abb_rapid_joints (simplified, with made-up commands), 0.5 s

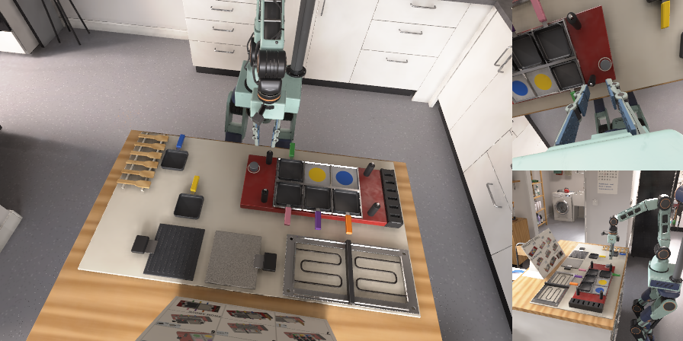R joints -7 3 0 116 1 60 6, 404 52 165, 1 1 -100, 2 -100 -1, 40. Torso joints 354. Base. Camera 1036 79 892, -57 -5 -82, -13 99 4
MoveAbsJ [-7.2,3.0,0.3,116.3,0.6,60.2,6.2], v10, fine, tool0;
g_MoveTo 39.7;
Set_torso [353.6];
Set_base [0.0,0.0,0.0];

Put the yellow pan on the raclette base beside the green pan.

MoveAbsJ [3.6,14.8,-6.6,104.2,1.9,61.0,-12.0], v300, fine, tool0;
Set_base [-0.1,0.1,0.0];
